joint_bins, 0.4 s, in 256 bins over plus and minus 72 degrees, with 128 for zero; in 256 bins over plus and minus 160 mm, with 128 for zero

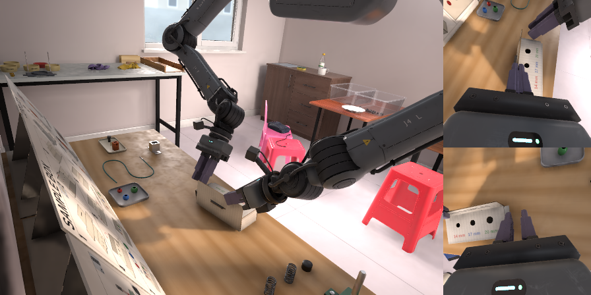R joints 28 37 -103 101 31 -59 -105, 340 -109 857, 57 6 -82, 0 -100 -7, 20. L joints 39 38 -88 82 -24 14 -154, 378 39 880, 1 -79 -61, -100 0 -2, 1. Torso joints 619. Base. Camera 861 403 1285, -70 -59 -41, -68 73 9

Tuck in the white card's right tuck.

127 126 128 124 128 129 129 53 128 128 128 128 128 128 128 0 128 128 128 128
